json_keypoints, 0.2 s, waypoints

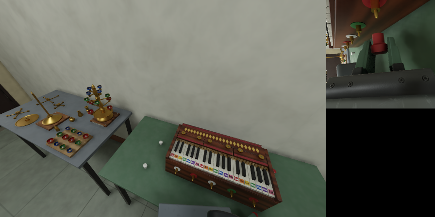R 151 -217 91, 88 22 -41, -21 -59 -78, 25. Base. Camera 26 170 792, 78 4 -62, 5 -100 0
{"arm": {"points": [45.2, -243.3, 139.6, 156.1, -203.4, 107.9, 146.7, -230.0, 73.2]}, "base": [0.0, 0.0, 0.000]}

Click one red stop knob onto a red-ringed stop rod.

{"arm": {"points": [60.6, -248.3, 138.2, 168.8, -215.9, 96.3, 164.5, -228.0, 80.7]}, "base": [-0.1, 0.0, 0.000]}
